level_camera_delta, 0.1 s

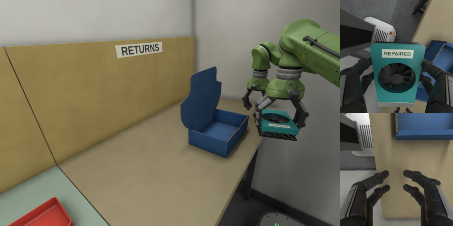R 396 327 737, 1 100 1, -78 0 62, 30, tips 19 -23 146, 18 23 146, -18 23 147, -18 -23 147. L 334 272 474, -1 100 1, -94 -2 34, 89, tips 18 54 147, 18 -51 147, -18 -51 147, -18 54 147. Base. Camera 1207, -3 41 91, 100 7 0

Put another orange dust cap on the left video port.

R500500500t500500500i500500500m500500500r500500500 L518498472500492499485t500466497i500550489m500551488r500448489 B500500500
